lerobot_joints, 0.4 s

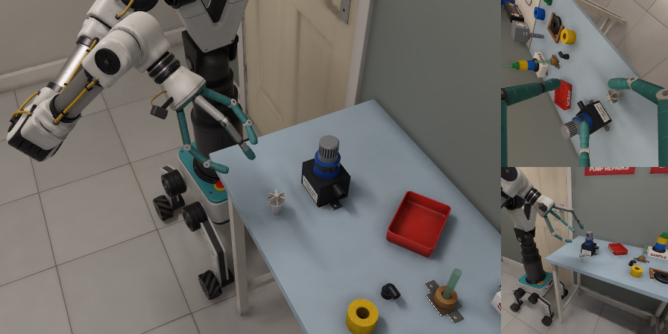R joints 39 55 0 131 -107 91 38, 527 -194 211, 62 37 -69, -75 4 -66, 79, tips 0 -46 199, 40 23 200, -40 23 200. Torso joints 256. Camera 1184 -535 976, -60 32 -74, 50 86 -3
{"j1.pos": 39.2, "j2.pos": 54.9, "j3.pos": -0.4, "j4.pos": 130.7, "j5.pos": -106.5, "j6.pos": 91.1, "j7.pos": 38.0, "grip.pos": 45, "thumb_x.pos": 0.0, "thumb_y.pos": -46.1, "thumb_z.pos": 199.3, "index_x.pos": 39.8, "index_y.pos": 23.1, "index_z.pos": 199.5, "middle_x.pos": -39.8, "middle_y.pos": 23.0, "middle_z.pos": 199.5, "t1.pos": 255.6}

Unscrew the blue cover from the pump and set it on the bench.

{"j1.pos": 70.1, "j2.pos": 37.1, "j3.pos": -30.1, "j4.pos": 116.2, "j5.pos": -112.7, "j6.pos": 110.1, "j7.pos": 88.5, "grip.pos": 45, "thumb_x.pos": 0.0, "thumb_y.pos": -45.4, "thumb_z.pos": 199.5, "index_x.pos": 40.2, "index_y.pos": 23.0, "index_z.pos": 199.6, "middle_x.pos": -40.3, "middle_y.pos": 22.9, "middle_z.pos": 199.5, "t1.pos": 256.0}
